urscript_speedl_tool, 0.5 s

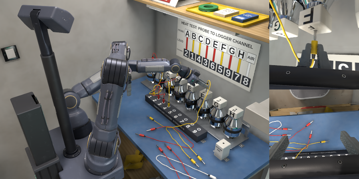R -94 684 1092, 0 100 0, -55 0 83, 110. L 377 779 1241, 81 58 -5, 7 -1 100, 13. Base. Camera 1030, -3 54 84, 100 5 0

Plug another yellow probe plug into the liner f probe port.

speedl(in_tool([0.000, 0.000, 0.000, 0.00, 0.00, 0.00]), a=5) # right
rq_move(0) # right
speedl(in_tool([0.020, 0.001, 0.013, 0.00, 0.00, 0.00]), a=5) # left
rq_move(255) # left
set_base([0.000, 0.000, 0.000])
